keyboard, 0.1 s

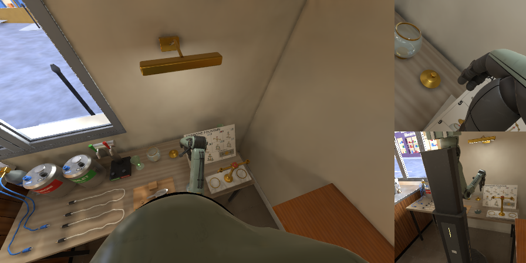R -72 775 469, -1 100 -4, -48 3 88, 100, tips 19 -4 149, 30 116 150, 8 115 150, -13 48 80. Base. Head -18 50. Camera 1042, 0 77 64, 100 0 0

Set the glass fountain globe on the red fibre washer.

> a22 f4 w8 q1 x1
